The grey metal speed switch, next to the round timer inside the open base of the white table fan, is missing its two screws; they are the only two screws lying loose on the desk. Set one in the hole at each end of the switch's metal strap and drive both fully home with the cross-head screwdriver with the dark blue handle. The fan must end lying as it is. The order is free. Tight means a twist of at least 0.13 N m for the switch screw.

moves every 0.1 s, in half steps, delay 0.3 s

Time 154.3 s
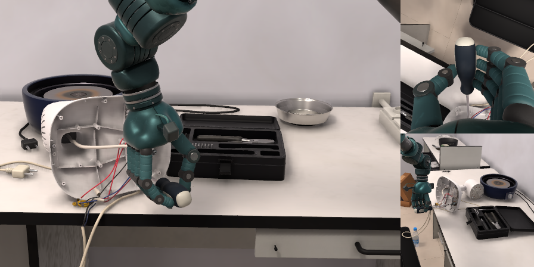C519 R488603488528596497413524457024t500476645i535519646m512519646r488518646l465516646

R501500502491504516500
R503498503490504522500
R503498503489504524500
R503498503489504524500
R503498503489504524500
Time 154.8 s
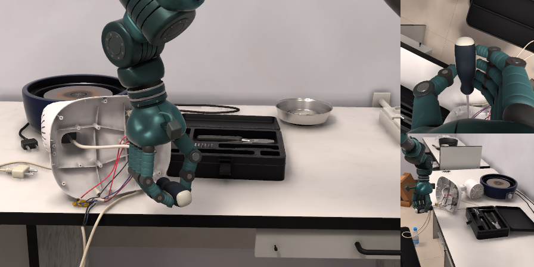C519 R488603489521598493411516458024t500476645i535519646m512520646r488518646l465516646

R503498503489504524500
R503498503489504524500
R503500503489504524500
R503500503489504524500
R503500503487504523500
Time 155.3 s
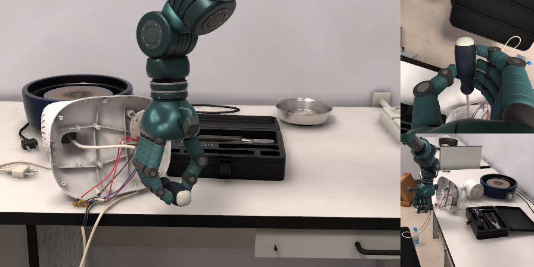C519 R489602489500599484409493460024t500476645i535519646m512520646r488518646l465516646

R503500503487504523500
R503500503489504524500
R503500503489504524500
R503500503489504524500
R503500503489504524500
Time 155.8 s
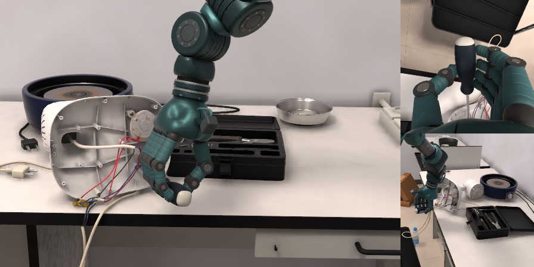C519 R489602489479594475411471465024t500476645i535519646m512519646r488518646l465516646

R503500503489504524500
R503502503489504524500
R501502502489504524500
R501502502489504524500
R503502503489504524500
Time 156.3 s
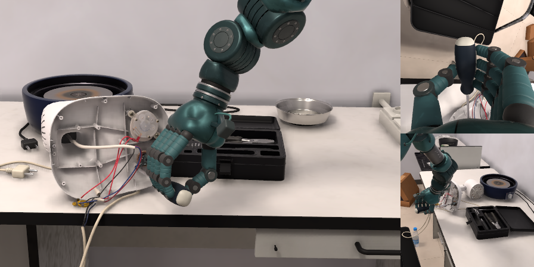C519 R490602489459585468418450472024t500476645i535519646m512519646r488518646l465516646

R503502503489504524500
R503502503489504524500
R503502503489504524500
R501502502489504524500
R501502502489504524500
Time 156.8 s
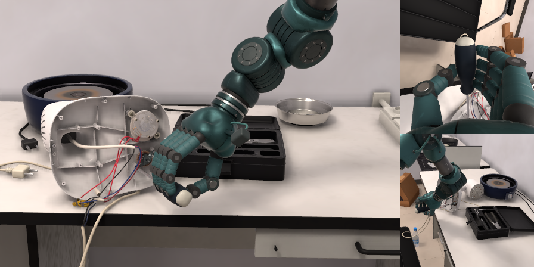C519 R490603489442572462429432480024t500476645i535519646m512519646r488518646l465516646

R503502503489504524500
R501502502489504524500
R501502502489504524500
R501504502489504524500
R501504502489504524500
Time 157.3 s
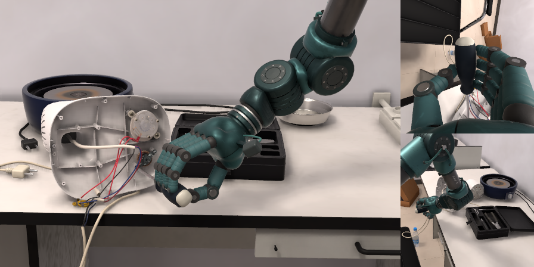C519 R490603490426553458446416490024t500476645i535519646m512519646r488518646l465515646

R501504502489504524500
R501502502489504524500
R501504502492504523500
R501502502494502515500
hold
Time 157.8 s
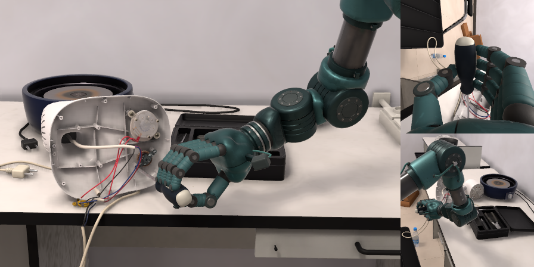C519 R491603490417535456462408499024t500476645i535519646m512519646r488518646l465516646

hold
hold
R500500500
R501500498
R501500496
hold
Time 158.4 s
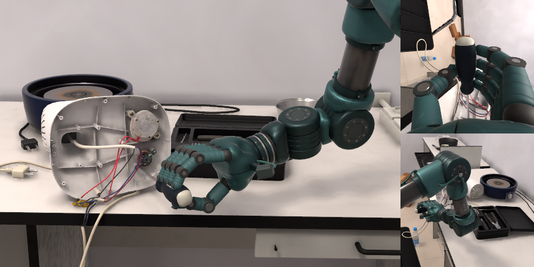C519 R491603490414526456470405503024t500476645i535519646m512519646r488518646l465516646

hold
hold
R498496499506498487500
R498494499513496475500
R498494499515494469500
R498496499515494467500
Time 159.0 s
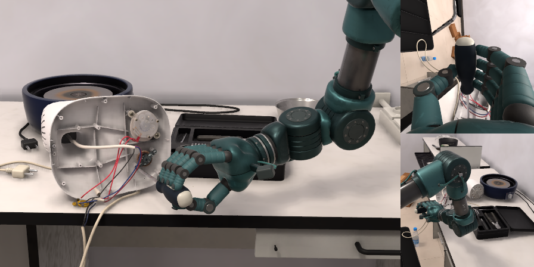C519 R491603489415529456467406501024t500476645i535519646m512519646r488518646l465516646

R496494499515494467500
R496494499515496467500
R496496499515496467500
R496496499515494467500
R498496499515494469500
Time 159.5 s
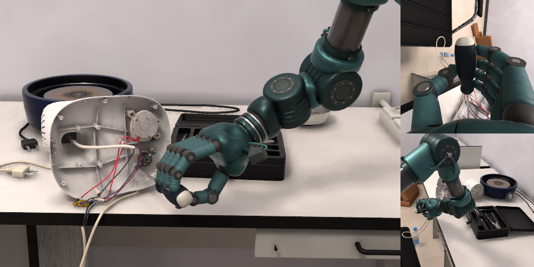C519 R491603489428555458444418489024t500476645i535519646m512519646r488518646l465516646

R496496499515496469500
R494496498517496467500
R494496498517494467500
R496496499515494467500
R496496499515494467500
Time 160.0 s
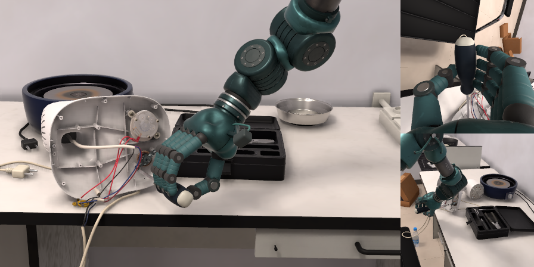C519 R490602489448578464424439477024t500476645i535519646m512519646r488518646l465516646

R494498498515494467500
R494498498515494467500
R495500496515496467500
R495498496517496467500
R494500498515494467500
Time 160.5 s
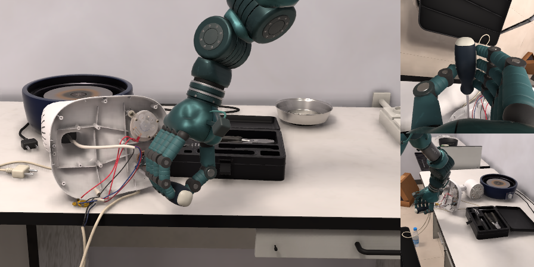C519 R490602489476593473412467466024t500476645i535519646m512519646r488518646l465516646

R494500498515494469500
R495500496515494469500
R495500496515494467500
R495502496516494465500
R495502496515494469500
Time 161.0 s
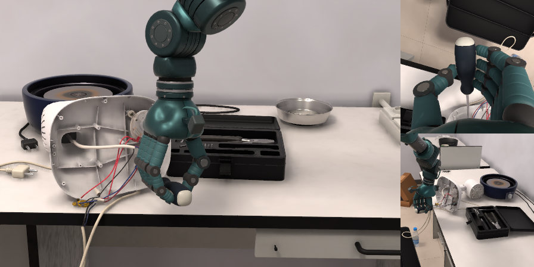C519 R489602488507599487409501459024t500476645i535519646m512519646r488518646l465516646

R497502497510496480500
hold
hold
hold
R499500504
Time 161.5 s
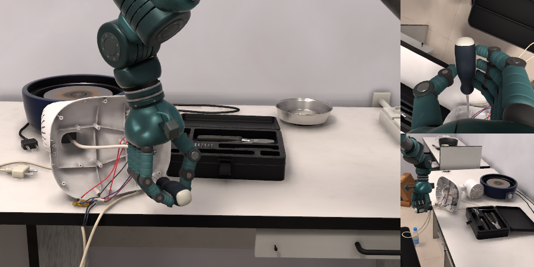C519 R488602488528596497413524457024t500476645i535519646m512519646r488518646l465516646

hold
R499500504
R499500504
hold
hold
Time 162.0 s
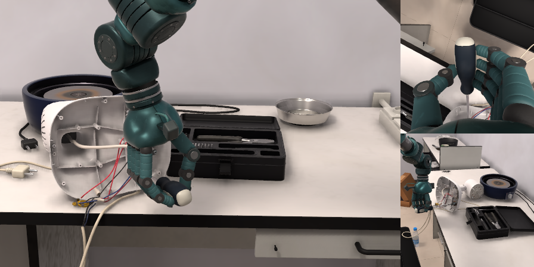C519 R488602489528596497413524457024t500476645i535519646m512520646r488518646l465516646

R501498502
R502498501
R499498502
hold
hold
hold
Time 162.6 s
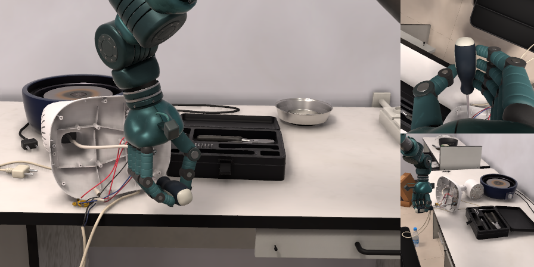C519 R488602489528596497413524457024t500476645i535519646m512520646r488518646l465516646

hold
R499500502499500502500
R501500502497502510500
R503498503493504517500
R503498503490504522500
R503500503489504524500
R503498503489504524500
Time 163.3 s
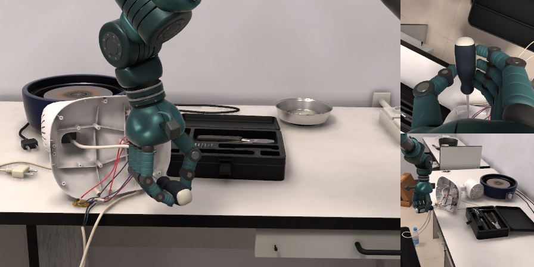C519 R488602489522597494411518458024t500476645i535519646m512519646r488518646l465516646

R503498503489504524500
R503498503489504524500
R501498502489504524500
R503500503487504523500
R503500503487504523500
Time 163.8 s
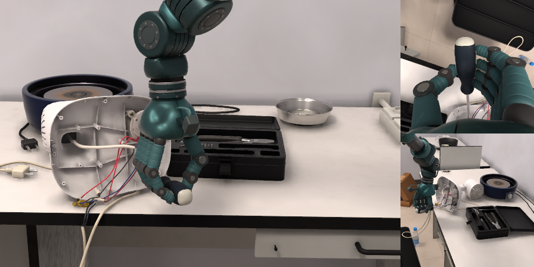C519 R489602489502599485409496460024t500477645i535519646m512520646r488518646l465516646

R503500503489504526500
R503500503489504526500
R503500503489504524500
R503500503489504524500
R503500503489504524500
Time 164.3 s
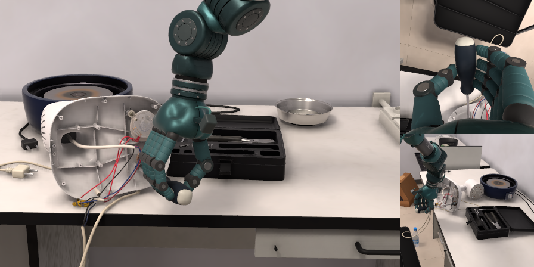C519 R489602490481595476411473464024t500476645i535519646m512519646r488518646l465516646

R503502503489504524500
R501502502489504524500
R503502503489504524500
R503500503490504522500
R503502503490504522500
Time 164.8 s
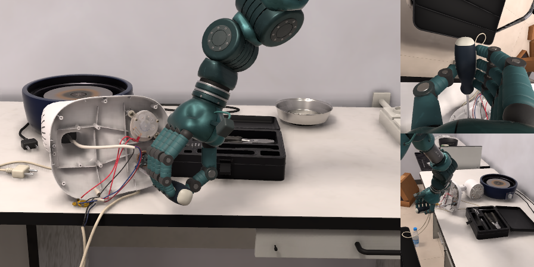C519 R490602490461586468417452471024t500476645i535519646m512519646r488518646l465516646

R501502502489504524500
R503502503489504524500
R503502503489504524500
R501502502489502524500
R501504502489504524500
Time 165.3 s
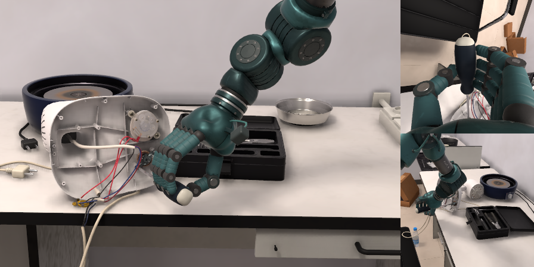C519 R490602490443573462428434479024t500476645i535519646m512519646r488518646l465516646

R501504502490504522500
R501504502490504522500
R503504503489504524500
R501502502489504524500
R501504502489504524500
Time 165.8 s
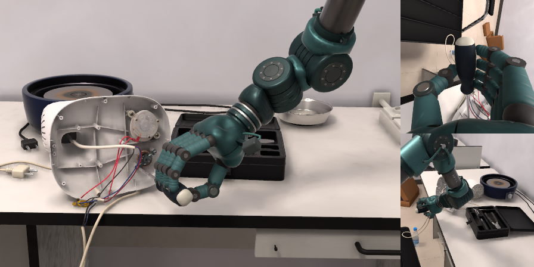C519 R491603490429557458442419488024t500476645i535519646m512519646r488518646l465516646

R501504502489504524500
R501504502489504524500
R501504502489504524500
R501504502492504523500
R501502502494502515500
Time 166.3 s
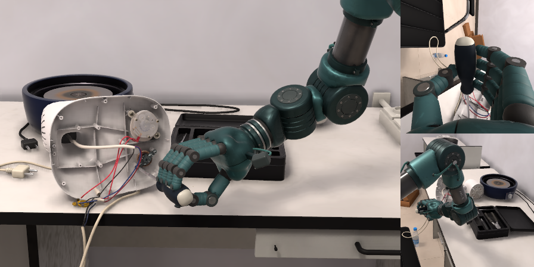C519 R491603490418536456460408498024t500476645i535519646m512519646r488518646l465516646

hold
hold
R498500499
R499500498
R501500496
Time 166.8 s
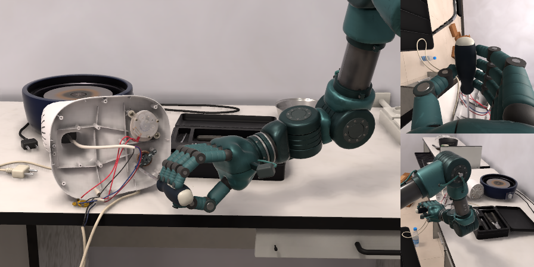C519 R491603490414526456470405503024t500476645i535519646m512519646r488518646l465516646

R501500498501500498500
R499498498506498487500
R498496499513496477500
R498494499515494469500
R498494499515494467500
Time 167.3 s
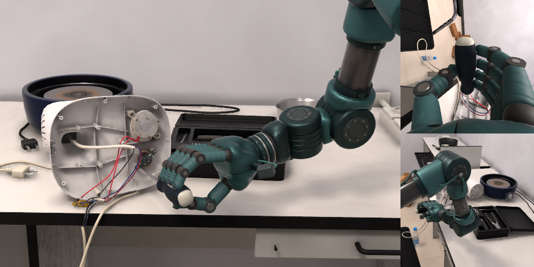C519 R491604490415529456467406502024t500476645i535519646m512519646r488518646l465516646

R496494499515494467500
R496494499515496469500
R496494499515496467500
R498496499515494467500
R496496499515494467500
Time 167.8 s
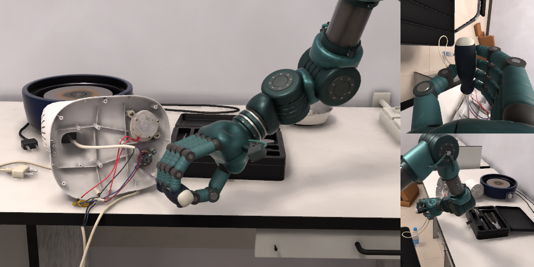C519 R491603490429557458442419488024t500476645i535519646m512519646r488518646l465516646

R496496499515494467500
R494494498515494467500t500529487i500489497r500489496l500492498
R494496498515494469500
R494496498517494467500
R496498499517496467500
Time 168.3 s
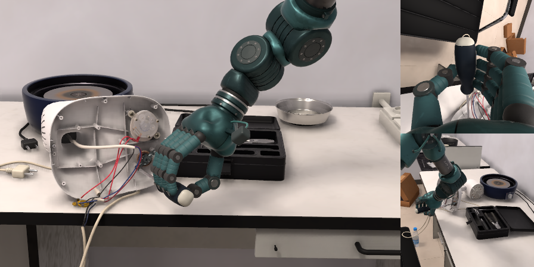C519 R490602490452580464423442475024t500476645i535519646m512520646r488518646l465516646

R494496498515496467500
R494498498515494467500
R494498498515494467500
R494500498515496469500
R494500498515496467500
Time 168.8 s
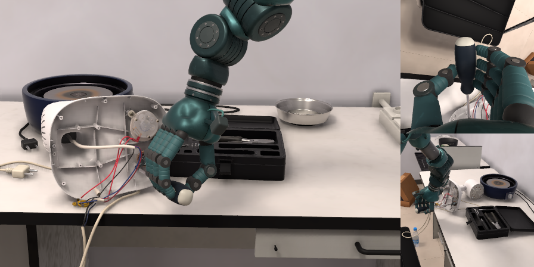C519 R490602489479594474411470465024t500477645i535519646m512520646r488518646l465516647

R494500498517494467500
R494500498517494467500l500491496
R494500498515494467500
R494502498515494467500
R495502496515494469500
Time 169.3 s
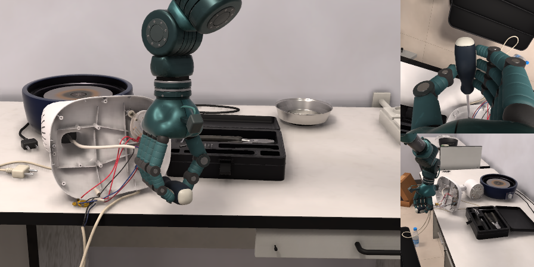C519 R489602489507599487409502459024t500477645i535519646m512520646r488518646l465516647

R497502497510496480500
hold
hold
hold
hold
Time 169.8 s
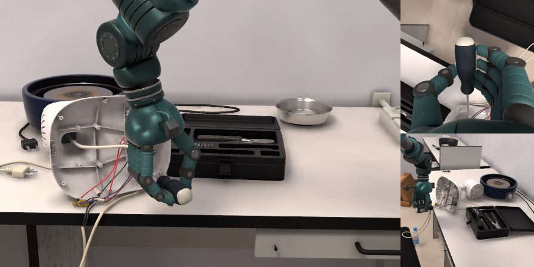C519 R489602489528596497413524457024t500477645i535519647m512520646r488518646l465516646

R500502500
R499502502
hold
hold
hold
R499500502
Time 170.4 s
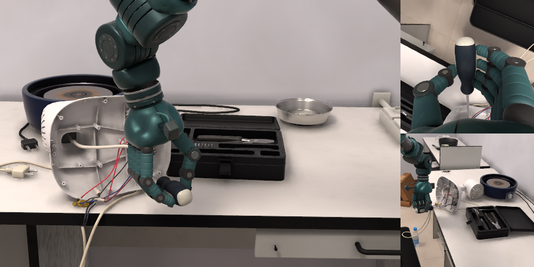C519 R488602489528596497413524457024t500477645i535519647m512520646r488518646l465516646

hold
R501500502495502509500
R501498502493504519500
R503498505490504522500
R503498503489504524500
R503498503489504524500
R503498503489504524500
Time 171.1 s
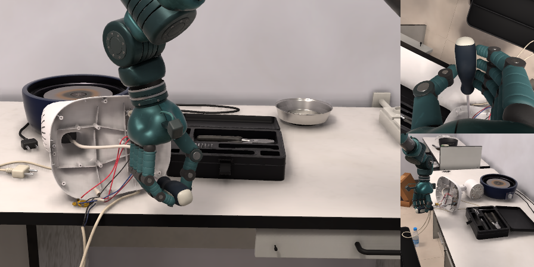C519 R489602489520598493411516458024t500477644i535519647m512520646r488518646l465516646

R503500503489504524500
R501498502489504524500
R503498503489504524500
R503498503489504524500t500528488i500488495l500491497
R503500503489504526500
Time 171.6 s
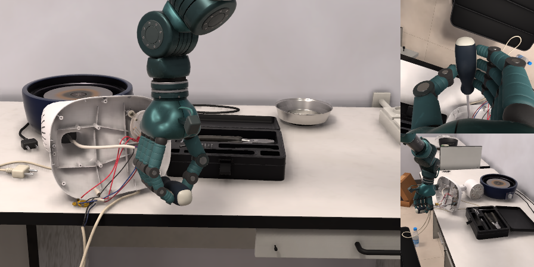C519 R489602489500599484409494460024t500477644i535519647m512520646r488518646l465516646

R503500503489504526500
R503500503487504523500
R503500503487504523500
R503502503489504524500
R503502503489504524500
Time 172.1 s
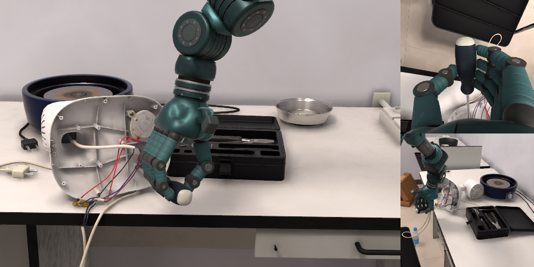C519 R489602490479595475411471465024t500477644i535519646m512520646r488518646l465516646

R501502502489504524500
R503502503489504524500
R503502503489504524500
R503502503489504524500
R501502502489504524500
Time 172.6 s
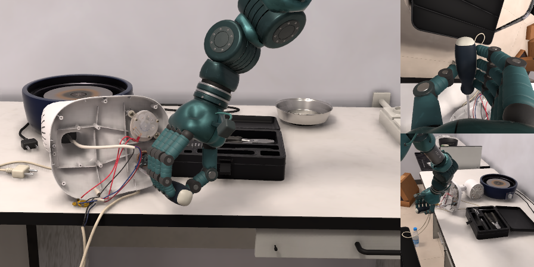C519 R490602490460586468418451472024t500477644i535519646m512520646r488518646l465516646

R501502502489504526500
R501502502487504525500
R503502503489504524500
R503502503489504524500
R501502502489502524500
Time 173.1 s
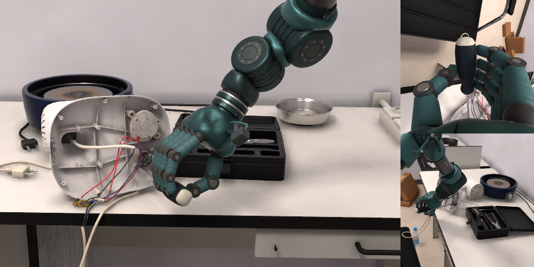C519 R490603490442572462429432480024t500477644i535519646m512520646r488518646l465516646

R501504502489502524500
R501504502489504524500
R501502502489504524500
R501504502489504526500
R501504502489504526500
